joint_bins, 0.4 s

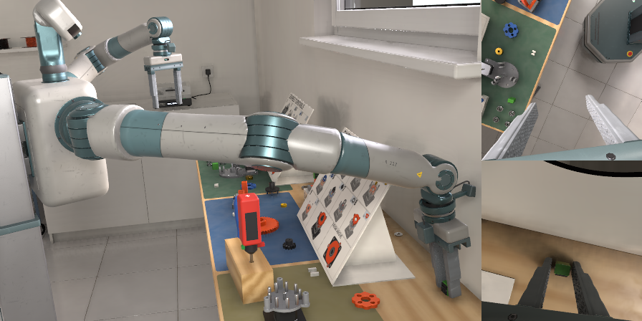R joints 95 63 -122 49 110 -61 2, 636 -750 18, 16 -6 -98, -33 -94 0, 35. L joints 110 58 -82 116 111 -107 -20, 486 319 313, 0 0 -100, -99 -13 0, 83. Torso joints 636. Base. Camera -222 -1383 606, 48 83 -28, 85 -52 -6

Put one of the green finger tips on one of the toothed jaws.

134 131 128 133 124 124 130 31 128 128 128 128 128 128 128 166 128 128 128 128
